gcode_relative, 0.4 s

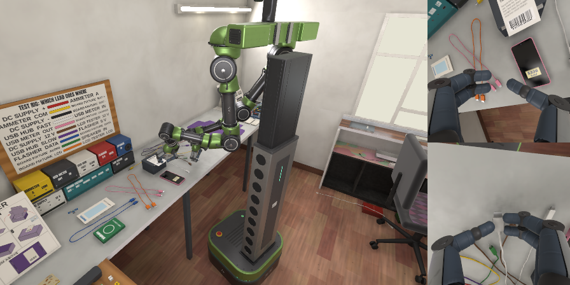R 385 156 837, 0 4 -100, -40 91 3, 12, tips 0 -15 128, 12 15 131, -12 14 131. L 349 428 963, 34 30 -89, -20 -90 -38, 23, tips 0 21 129, 12 -19 131, -12 -19 130. Base. Camera -677 970 1757, 64 -58 -50, -67 -74 2

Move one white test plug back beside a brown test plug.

T1 G91 G1 X-5.8 Y-2.4 Z-24.8 A0.0 B0.0 C0.0 S0.0
T2 G91 G1 X0.0 Y0.0 Z0.0 A0.0 B0.0 C0.0 S23.2
